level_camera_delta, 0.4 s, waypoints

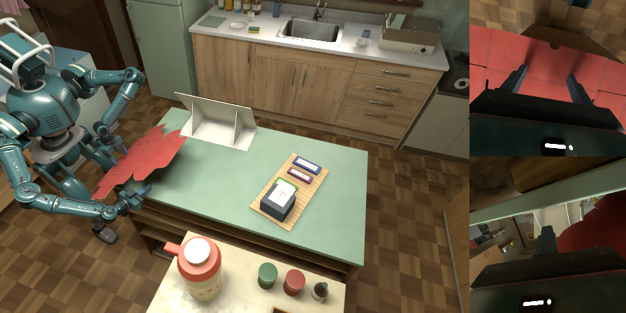R -410 1041 755, 58 18 79, -81 -1 59, 0. L -629 1098 995, 16 99 -5, 37 -1 93, 80. Base. Camera 1945, 0 74 67, 100 1 0

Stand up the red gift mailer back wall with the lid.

R507483531502494499500 L501496499500500500500 B500500500
